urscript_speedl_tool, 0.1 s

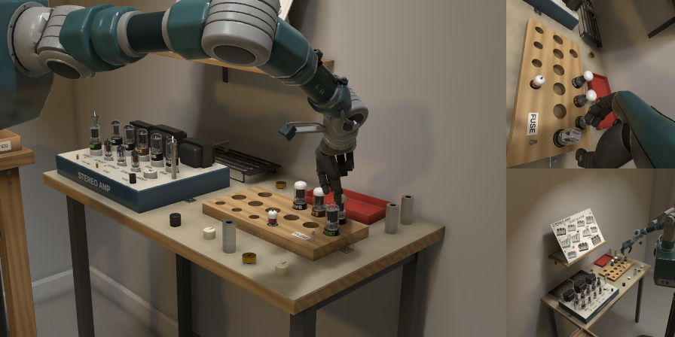R 164 444 1225, 17 98 2, -14 1 99, 42, tips 15 18 124, 24 75 125, 7 74 125, -10 40 66, -22 39 60. Base. Camera 1361, 0 31 95, 100 -1 0

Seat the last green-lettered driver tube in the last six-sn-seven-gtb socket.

speedl(in_tool([0.017, 0.013, 0.121, -0.02, -0.04, -0.04]), a=5)
rq_move(146)
set_thumb([0.000, 0.000, 0.000])
set_index([0.000, 0.000, 0.000])
set_middle([0.000, 0.000, 0.000])
set_ring([0.000, 0.000, 0.000])
set_little([0.000, 0.000, 0.000])
set_base([0.000, 0.000, 0.00])
